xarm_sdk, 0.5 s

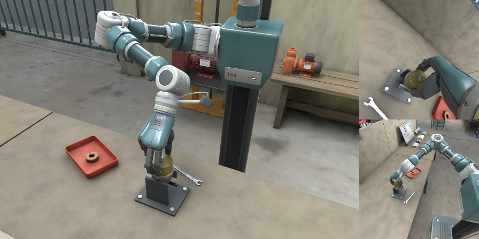R 574 -96 129, 0 0 -100, 100 -6 0, 51, tips 15 12 124, 24 78 126, 6 78 126, -10 42 56, -22 42 51. Camera 1126 169 686, -77 -30 -56, -37 93 1
arm.set_servo_cartesian([574.1, -95.9, 129.1, 179.8, -0.2, 86.8])
arm.set_gripper_position(451)
arm.move_thumb(15.0, 12.0, 124.5)
arm.move_index(24.1, 77.9, 125.5)
arm.move_middle(6.4, 78.0, 125.6)
arm.move_ring(-10.4, 42.2, 56.1)
arm.move_little(-22.1, 41.9, 50.8)

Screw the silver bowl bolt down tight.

arm.set_servo_cartesian([573.9, -95.9, 129.4, 179.8, -0.2, 86.8])
arm.set_gripper_position(582)
arm.move_thumb(14.8, 6.4, 124.5)
arm.move_index(24.2, 86.9, 125.6)
arm.move_middle(6.4, 86.9, 125.6)
arm.move_ring(-10.4, 41.2, 60.1)
arm.move_little(-22.1, 40.9, 53.8)
